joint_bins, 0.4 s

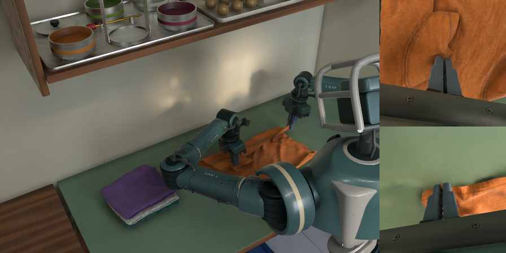R joints 89 32 -96 69 -83 77 -62, 579 -187 41, 3 13 -99, -99 -14 -5, 4. L joints 79 38 -83 98 -94 82 -24, 476 121 43, 2 -18 -98, -99 -13 1, 2. Torso joints 315. Base. Camera -566 680 1075, 75 -28 -59, -38 -93 -4

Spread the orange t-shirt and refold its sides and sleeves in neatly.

132 124 131 120 118 116 124 14 141 120 136 104 142 143 114 0 128 128 128 128
